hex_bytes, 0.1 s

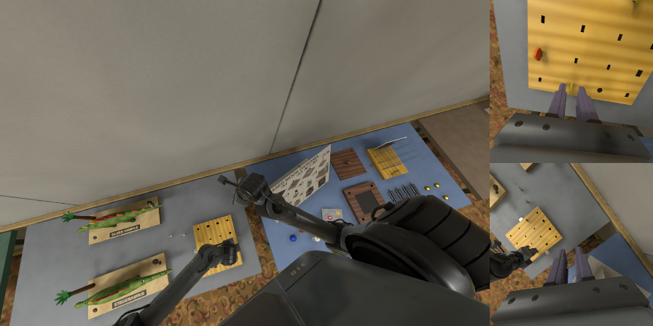R -36 675 119, -29 95 5, 20 0 98, 18. L -68 948 -102, 0 100 0, -29 0 96, 23. Base. Camera 995, 0 93 36, 100 0 0

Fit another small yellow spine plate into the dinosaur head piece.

800800800800800800CDD800800845800800800C27800800800
